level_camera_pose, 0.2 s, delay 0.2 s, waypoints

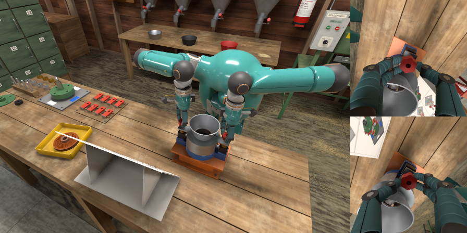R 29 525 576, 1 100 2, -14 -2 99, 25, tips 0 -22 145, 12 20 146, -12 19 146. L 199 526 492, 1 100 0, -8 0 -100, 25, tips 0 22 145, 12 -21 146, -12 -19 146. Base. Camera 726, 0 66 76, 100 1 0
R507631394501600502486498599025t500500500i500500500m500500500 L550631373501600500492500400025t500500500i500500500m500500500 B500500500

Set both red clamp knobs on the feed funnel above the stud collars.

R507633394501600502487498599010t500519492i500484494m500484494 L550633373500600500492500400010t500479492i500516495m500515494
